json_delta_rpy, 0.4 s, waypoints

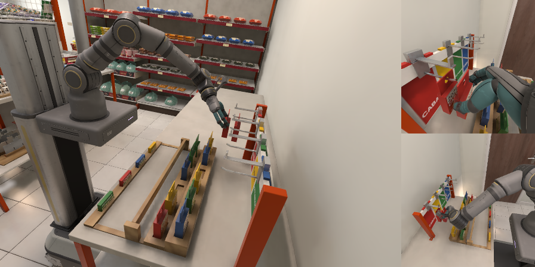R 629 57 1004, 70 0 -71, 0 -100 0, 45, tips 13 10 105, 18 67 105, 3 68 105. Base. Camera 650 -632 1313, -15 86 -48, 97 23 11

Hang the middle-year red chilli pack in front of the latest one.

{"arm": {"position": {"x": 18.8, "y": 0.3, "z": -0.3}, "rotation": {"roll": -0.2, "pitch": -0.2, "yaw": 0.1}, "grip": 0.39, "thumb": {"thumb_x": 0.0, "thumb_y": 10.7, "thumb_z": -1.0}, "index": {"index_x": -0.3, "index_y": -7.0, "index_z": -0.1}, "middle": {"middle_x": 0.0, "middle_y": -4.0, "middle_z": -0.2}}, "base": {"forward": 0.0, "left": -0.1, "turn_left": 0.0}}
